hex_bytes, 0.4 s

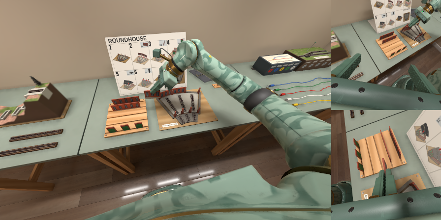R -54 334 372, -66 75 -6, -8 0 100, 3. L -404 152 95, 39 64 66, 86 1 -51, 110. Base. Camera 476, 0 79 61, 100 0 0

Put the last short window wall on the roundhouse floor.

4D49E3545785814888FFF800800800800800800000800800800
